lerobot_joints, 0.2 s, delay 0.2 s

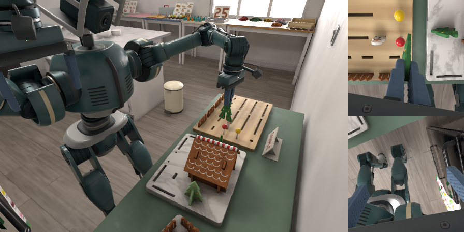R joints 157 55 -106 112 -39 112 -118, 270 -239 393, 0 0 -100, 0 -100 0, 110. L joints 119 60 -108 106 105 -93 38, 430 294 190, 0 1 -100, -11 -99 -1, 6. Torso joints 364. Base. Camera 700 -355 573, -53 64 -55, 77 64 -1
{"right_j1.pos": 157.3, "right_j2.pos": 55.3, "right_j3.pos": -106.4, "right_j4.pos": 112.2, "right_j5.pos": -39.0, "right_j6.pos": 112.0, "right_j7.pos": -118.3, "right_grip.pos": 100, "left_j1.pos": 119.1, "left_j2.pos": 60.1, "left_j3.pos": -108.1, "left_j4.pos": 106.4, "left_j5.pos": 105.1, "left_j6.pos": -93.3, "left_j7.pos": 38.4, "left_grip.pos": 6, "t1.pos": 363.5, "forward.pos": 0.0, "left.pos": 0.0, "turn_left.pos": 0.0}

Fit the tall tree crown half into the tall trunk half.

{"right_j1.pos": 157.3, "right_j2.pos": 55.3, "right_j3.pos": -106.4, "right_j4.pos": 112.3, "right_j5.pos": -39.1, "right_j6.pos": 111.9, "right_j7.pos": -118.3, "right_grip.pos": 100, "left_j1.pos": 117.4, "left_j2.pos": 45.4, "left_j3.pos": -107.9, "left_j4.pos": 100.3, "left_j5.pos": 108.9, "left_j6.pos": -88.9, "left_j7.pos": 61.8, "left_grip.pos": 0, "t1.pos": 364.1, "forward.pos": 0.0, "left.pos": 0.0, "turn_left.pos": 0.0}
